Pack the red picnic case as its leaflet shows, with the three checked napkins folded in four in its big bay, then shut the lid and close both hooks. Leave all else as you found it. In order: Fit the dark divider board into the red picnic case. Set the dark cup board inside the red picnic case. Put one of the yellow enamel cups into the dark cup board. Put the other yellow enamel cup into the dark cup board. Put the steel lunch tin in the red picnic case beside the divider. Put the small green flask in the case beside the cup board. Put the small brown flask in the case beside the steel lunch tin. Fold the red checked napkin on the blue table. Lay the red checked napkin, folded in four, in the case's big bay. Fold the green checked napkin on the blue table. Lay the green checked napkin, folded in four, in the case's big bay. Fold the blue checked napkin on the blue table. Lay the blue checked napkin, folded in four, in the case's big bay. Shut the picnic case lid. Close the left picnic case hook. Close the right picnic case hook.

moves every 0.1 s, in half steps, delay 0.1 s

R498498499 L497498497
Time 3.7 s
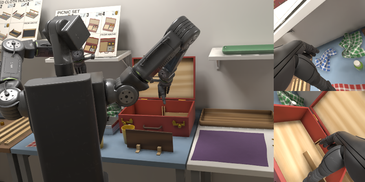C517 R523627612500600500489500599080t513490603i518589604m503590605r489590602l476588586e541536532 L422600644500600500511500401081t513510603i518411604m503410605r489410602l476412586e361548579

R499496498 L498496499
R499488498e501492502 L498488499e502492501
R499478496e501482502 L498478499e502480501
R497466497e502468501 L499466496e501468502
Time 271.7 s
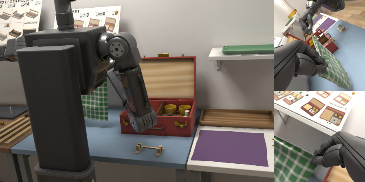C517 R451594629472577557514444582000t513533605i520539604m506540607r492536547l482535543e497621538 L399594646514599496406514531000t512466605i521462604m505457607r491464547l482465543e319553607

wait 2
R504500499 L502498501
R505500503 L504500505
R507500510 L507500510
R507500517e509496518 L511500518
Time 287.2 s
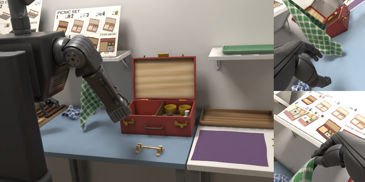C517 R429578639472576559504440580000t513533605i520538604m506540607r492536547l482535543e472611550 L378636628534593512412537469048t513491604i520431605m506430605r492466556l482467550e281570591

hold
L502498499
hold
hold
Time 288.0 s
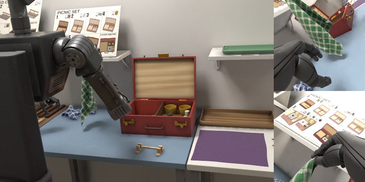C517 R429576639472575560504438579000t513533605i520538604m506540607r492536547l482535543e472611552 L378635629535593513413538468048t513491604i520431605m506430605r492466556l482467550e281571590

hold
hold
hold
hold
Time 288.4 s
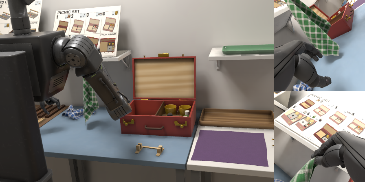C517 R429576639472575560504438579000t513533605i520538604m506540607r492536547l482535543e472611552 L378635629535593513413538468048t513491604i520431605m506430605r492466556l482467550e281571590

hold
hold
hold
hold
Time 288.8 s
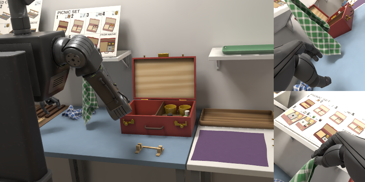C517 R429576639472575560504438579000t513533605i520538604m506540607r492536547l482535543e472611552 L378635629535593513413538468048t513491604i520431605m506430605r492466556l482467550e281571590

hold
hold
hold
hold
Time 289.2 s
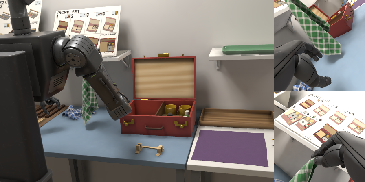C517 R429576639472575560504438579000t513533605i520538604m506540607r492536547l482535543e472611552 L378635629535593513413538468048t513491604i520431605m506430605r492466556l482467550e281571590

hold
hold
hold
hold
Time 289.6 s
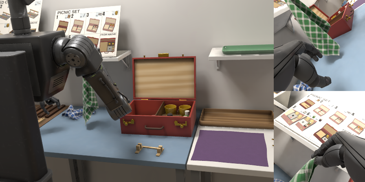C517 R429576639472575560504438579000t513533605i520538604m506540607r492536547l482535543e472611552 L378635629535593513413538468048t513491604i520431605m506430605r492466556l482467550e281571590

hold
hold
hold
hold
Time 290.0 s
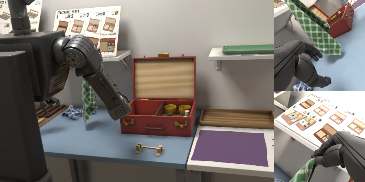C517 R429576639472575560504438579000t513533605i520538604m506540607r492536547l482535543e472611552 L378635629535593513413538468048t513491604i520431605m506430605r492466556l482467550e281571590

hold
hold
hold
hold
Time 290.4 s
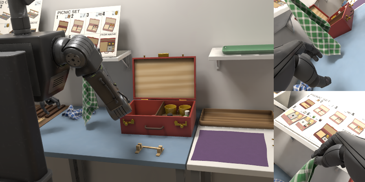C517 R429576639472575560504438579000t513533605i520538604m506540607r492536547l482535543e472611552 L378635629535593513413538468048t513491604i520431605m506430605r492466556l482467550e281571590

hold
hold
hold
hold
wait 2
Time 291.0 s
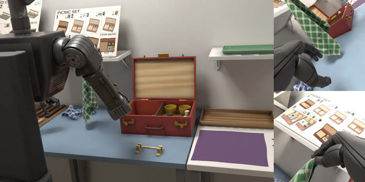C517 R429576639472575560504438579000t513533605i520538604m506540607r492536547l482535543e472611552 L378635629535593513413538468048t513491604i520431605m506430605r492466556l482467550e281571590

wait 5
L505498496498498499500t500494500i500505500m500505500
L507496494495494497500
L514494492489488497500t500494500i500505500m500505500
L518490489482482495500t500496500i500505500m500505500
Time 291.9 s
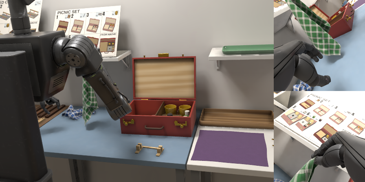C517 R429576639472575560504438579000t513533605i520538604m506540607r492536547l482535543e472611552 L379635629536593512414538466039t513486604i520435605m505434605r492466556l482467550e281573589

R503498495 L523488487475476493500t500496500m500505500
L527486486472470489500t500499500i500500501m500501500
L529486486470468488500t501492499i499503500m500504499r500500499l500500499
L531486485468466488500t500499500i500501500m500501500r500501500l501500500
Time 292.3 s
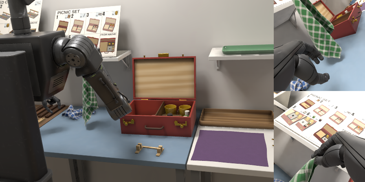C517 R429576639472575560504438579000t513533605i520538604m506540607r492536547l482535543e472611551 L383633627539592504422535448030t513481604i520438605m505439605r492466555l482467550e282579585

L531486485468466488500t500492499i500505499m500506499r500500499l500500499
L531486485468466488500t499502500i501500500m500499500r500500501l500500501
L532488487470466488500
L532488487469464486500t500504501
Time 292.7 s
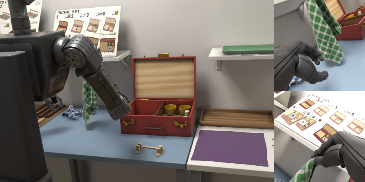C517 R429576639472575560504438579000t513533605i520538604m506540607r492536547l482535543e472611551 L387632625544590496433530432025t513478604i520441605m505441605r492466555l482467550e286588579

L530488487470464483500
L530488487472464483500r500500499
L530488489474464480500
L533488491474464480500
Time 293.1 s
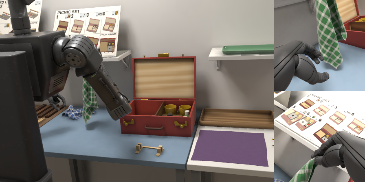C517 R429576639472575560504438579000t513533605i520538604m506540607r492536547l482535543e472611551 L392630623553585491450523417029t513481605i520440605m505439605r492466556l482467550e291598572

L533490491475464478500
L533490491477464477500e553554445
L531492493479464477500e558552442
L531492493478464475500
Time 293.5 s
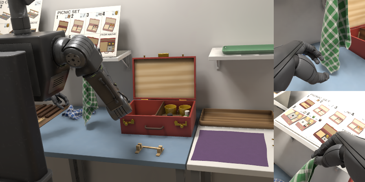C517 R429576639472575560504438579000t513533605i520538604m506540607r492536547l482535543e472611551 L397628622564577491469515406029t513481605i520440605m505439605r492466555l482467550e299607563

L532492495480464474500
L532492495482464472500
L534494495484464473500
L534494495486464471500
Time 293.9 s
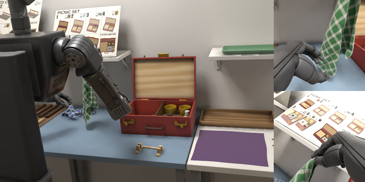C517 R429576639472575560504438579000t513533605i520538604m506540607r492536547l482535543e472611552 L402627622575566497489508401029t513481605i520440605m505439605r492466555l482467550e310614552

L534494495486462473500
L532494495486462471500e589520425
L532494497484462473500e581514435
L532494495484464473500e574508446
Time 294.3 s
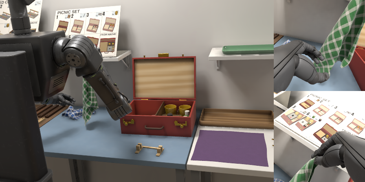C517 R429576639472575560504438579000t513533605i520538604m506540607r492536547l482535543e472611552 L408625621584554508509500400029t513481605i520440605m505439605r492466555l482467550e323618540

L530494496487466475500e568504454
L528494496487470477500e559500460
L522494496491476482500e544500473
L515496496494484485500e531500483
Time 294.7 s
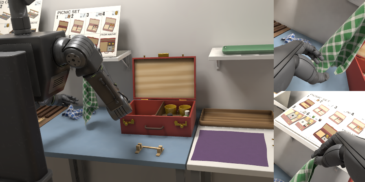C517 R429575639472575560504438579000t513533605i520538604m506540607r492536547l482535543e472611551 L413624621588543520527489405029t513481605i520440605m505439605r492466555l482467550e333618534

Le516500491
L504498499499496496500
hold
hold
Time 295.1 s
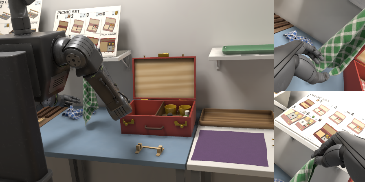C517 R429576639472575560504438579000t513533605i520538604m506540607r492536547l482535543e472611552 L414624621589540523531486406029t513481605i520440605m505439605r492466555l482467550e335618532

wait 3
L498500499
hold
L496500499
hold
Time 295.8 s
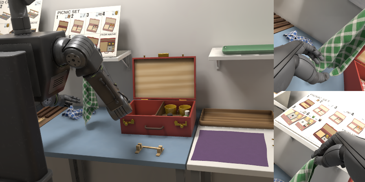C517 R429576639472575560504438579000t513533605i520538604m506540607r492536547l482535543e472611552 L414624622588541523531486406029t513481605i520440605m505439605r492466555l482467550e335618532

L498498499
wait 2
L504500499e498500507
L506502500e495502512
L515506502e499504519
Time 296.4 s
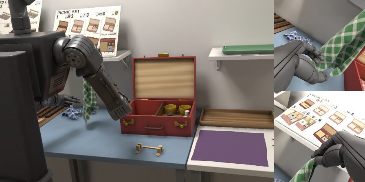C517 R429575639472575560504438579000t513533605i520538604m506540607r492536547l482535543e472611551 L414624622588541523531486406029t513481605i520440605m505439605r492466555l482467550e335618533

L522508504e504508522
L529512506e508510529
L536514509e510510535
L538516510e510510541
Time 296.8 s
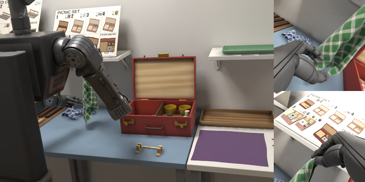C517 R429576639472575560504438579000t513533605i520538604m506540607r492536547l482535543e472611552 L418626623588540523531486406029t513481605i520440605m505439605r492466555l482467550e336619537

L540514509e510510543
L536514511e511508540
L533512507e512508534
L524510506e508506529
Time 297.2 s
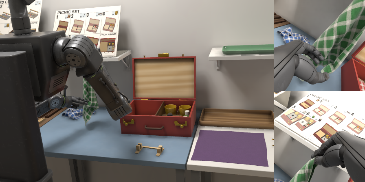C517 R429576639472575560504438579000t513533605i520538604m506540607r492536547l482535543e472611551 L424628624588540523531486406029t513481605i520440605m505439605r492466555l482467550e337621543

L518506503e503504524
L509504502e499502517
Le499500511
hold
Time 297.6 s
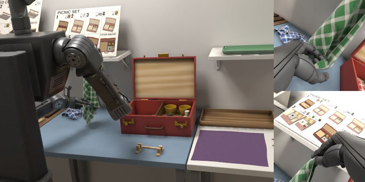C517 R429576639472575560504438579000t513533605i520538604m506540607r492536547l482535543e472611551 L427629625588541523531486406029t513481605i520440605m505439605r492466555l482467550e338621546

hold
hold
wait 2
Lt500497500i499501500m500501500
Lt500494500i499505500m500504500
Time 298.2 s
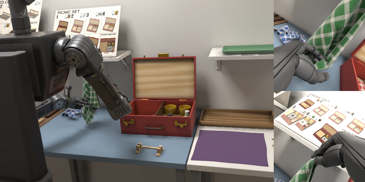C517 R429576639472575560504438579000t513533605i520538604m506540607r492536547l482535543e472611551 L427629625588541523531486406028t513481605i520440605m505440605r492466555l482467550e338621546

hold
Lt500495500i500504500m500504500
Lt500495500i500504500m500504500
Lt500495500i500504500m500504500
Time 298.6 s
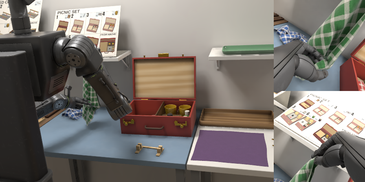C517 R429576639472575560504438579000t513533605i520538604m506540607r492536547l482535543e472611551 L427629625588541523531486406016t513474605i520445605m505445605r492466555l482467550e338621546

Lt500495500i500505500m500504500
Lt500495500i500505500m500504500
Lt500495500i500505500m500504500
Lt500495500i500505500m500504500
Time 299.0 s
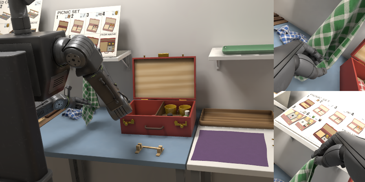C517 R429576639472575560504438579000t513533605i520538604m506540607r492536547l482535543e472611551 L427629625588541523531486406005t513468605i520451605m505450605r492466555l482467550e338621546

Lt500494500i500505500m500505500
Lt500494500i500505500m500505500
Lt500494499i500506499m500505500
Li500507499m500506500
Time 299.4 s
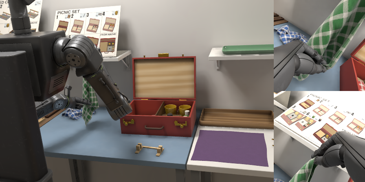C517 R429576639472575560504438579000t513533605i520538604m506540607r492536547l482535543e472611551 L427629625588541523531486406000t512465606i520455606m506454606r492466555l482467550e338621546

Li499507498m500506499
Lm500507499
Lt501486496m499505497
Lt502478493i497508497m498508495r500500498l501500498
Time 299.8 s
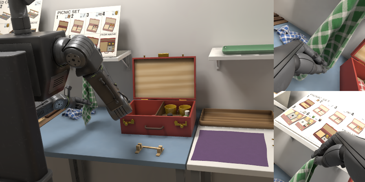C517 R429576639472575560504438579000t513533605i520538604m506540607r492536547l482535543e472611551 L427629625588541523531486406000t512467606i521459605m506457607r492466555l482467550e338621546

Lt503471488i495511495m498512493
Lt504472488r500500497
Li497512495l500500498
Lr500500498
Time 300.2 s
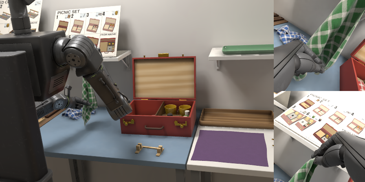C517 R429576639472575560504438579000t513533605i520538604m506540607r492536547l482535543e472611551 L427629625588541523531486406000t509464605i516458605m503456607r492466552l482467548e338621546

Lr500500498l500500498
Li496508496r500500498l501500498
Lr500500498
Lt505475489r500500498l500499498
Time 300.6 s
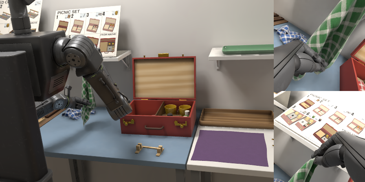C517 R429576639472575560504438579000t513533605i520538604m506540607r492536547l482535543e472611551 L427629625588540523531486406000t510462605i522461604m503456607r492467550l483467545e338621546

Lr500499498
hold
Lr500499499l500499499
Lr500499499
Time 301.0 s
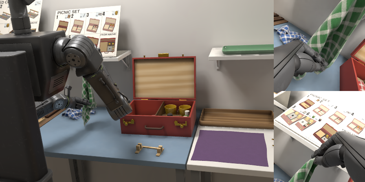C517 R429576639472575560504438579000t513533605i520538604m506540607r492536547l482535543e472611551 L427629625588540523531486406000t511462605i522461604m503456607r492466548l482466544e338621546

Ll500499499
Lm501513492
Lr499499499
hold
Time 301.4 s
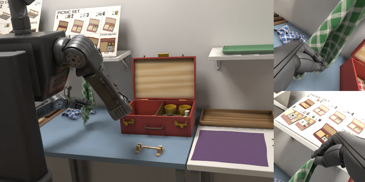C517 R429576639472575560504438579000t513533605i520538604m506540607r492536547l482535543e472611551 L427629625588541523531486406000t510461605i522461604m503456607r492465547l482465543e338621546

hold
hold
R501500498499502502500 L496496499501502502500e489500513
R503502497495502504500 L492494500504504505500e478500525
R507504496491504507500 L482486501507510510500
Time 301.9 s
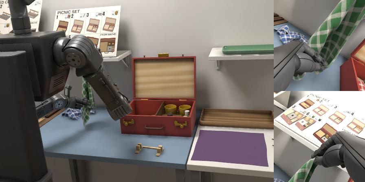C517 R430576639472575560505439579000t513533605i520538604m506540607r492536547l482535543e472611551 L427629625588541523530487406000t510461605i522461604m503456607r491464547l482465543e337621547

R510506493488508510500 L474480503511516518500
R516510491485510515500 L464474504513522523500
R520512488482512518500 L458470506516526529500
R524514489480514518500 L454468507517528531500
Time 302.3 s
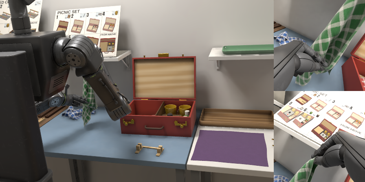C517 R432577638469577556512445583000t513533605i520538604m506540607r492536547l482535543e471611551 L422626626585549517522496403000t510460604i522461604m503455607r491464547l482465543e328620555

R526514489481514520500 L455466509518528532500
R526518489483516519500 L455462511519528532500
R527520486483518519500 L456460513520528534500
R527522484485520519500 L457456516522526533500
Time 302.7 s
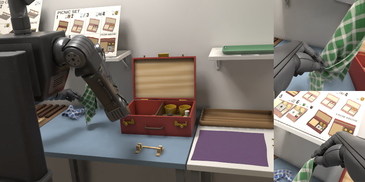C517 R436580636465579551524455586000t513534605i520538604m506539606r492536547l482535543e470613549 L415621628578562510507508401000t510460604i522461604m503455607r491464547l482465543e316615567

R529522484487522520500 L458454520524526533500e441450585
R529526484491522519500 L461450525524524533500
R529526486493524519500 L465446529526522532500
R527528486493524519500e497512468 L468444532528520532500
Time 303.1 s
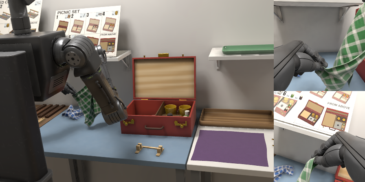C517 R440584634462578550538464585000t514534605i520539604m506538606r492536547l482535543e467615546 L408614631567574510492520402000t510460604i522461604m503455607r491464547l482465543e308608580

R529528486495526518500e509506466 L470442533527518530500
R529530484496526516500e509506464 L473442537529518529500
R529530484496528516500e495510462 L473442537529516527500
R527530484496528516500m498490493e481514464 L475442538529516527500
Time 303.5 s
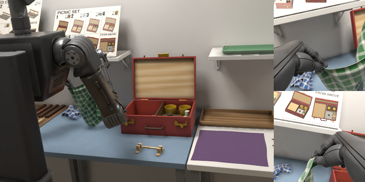C517 R444589632462576553553470580000t514533605i520538604m506538606r492536547l482535543e468616540 L404606637556581515478532408000t510459604i522461604m503455607r491464547l482465543e304600590

R525530485497528518500 L475442536529516527500
R523528485498524515500 L476446534526514526500
R523526487498522513500 L478452531523512523500
R518520489498518509500 L484462523519510517500
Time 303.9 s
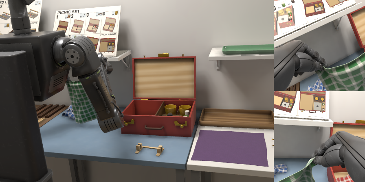C517 R449593630464573557566477571000t514534605i520539604m505537605r492536547l482535543e464618535 L399597644545586524465542416000t510459604i522461604m503455607r491464547l482465543e301592597

R514514492500514506500 L488472516514508513500
R507508494499508504500 L494484508
hold
R501500498
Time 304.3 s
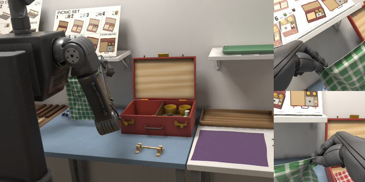C517 R450595630465573559570479568000t514534605i520539604m505537605r492536547l482535543e462619533 L398595646542587527461544419000t510459604i522461604m503455607r491464547l482465543e299589599

hold
hold
hold
hold
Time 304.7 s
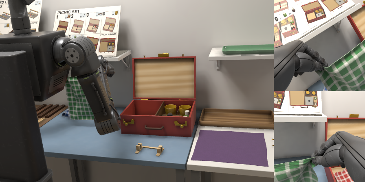C517 R450595630465573559570479568000t514534605i520539604m505537605r492536547l482535543e462619533 L398594646542587527461544419000t510459604i522461604m503455607r491464547l482465543e299589599

hold
hold
hold
hold
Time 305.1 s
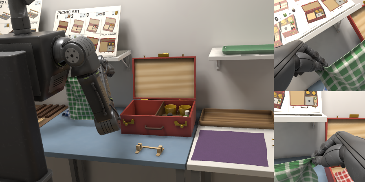C517 R450595630465573559570479568000t514534605i520539604m505537605r492536547l482535543e462619533 L398594646542587527461544419000t510459604i522461604m503455607r491464547l482465543e299589599

hold
hold
hold
hold
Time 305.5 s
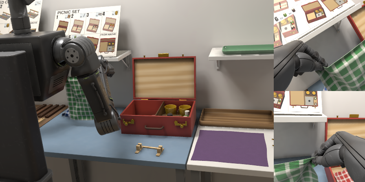C517 R450595630465573559570479568000t514534605i520539604m505537605r492536547l482535543e462619533 L398595646542587527461544419000t510459604i522461604m503455607r491464547l482465543e299589599

hold
hold
hold
hold
hold
